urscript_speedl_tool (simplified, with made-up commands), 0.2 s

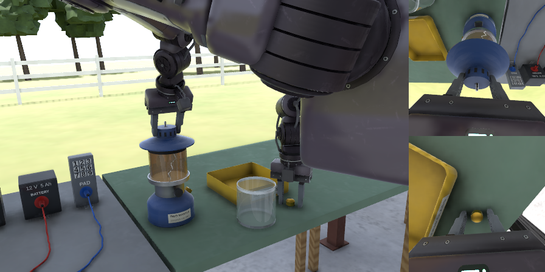R 238 438 898, 0 100 -1, 89 -1 -46, 45. L -109 197 856, -17 88 44, -93 0 -37, 53. Base. Camera 452, -1 25 97, 100 4 0

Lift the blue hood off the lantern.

right: speedl(in_tool([0.001, -0.001, -0.013, 0.00, 0.00, 0.00]), a=5)
right: rq_move(151)
left: speedl(in_tool([-0.003, 0.001, -0.004, 0.00, 0.00, 0.00]), a=5)
left: rq_move(148)
set_base([0.000, 0.000, 0.00])
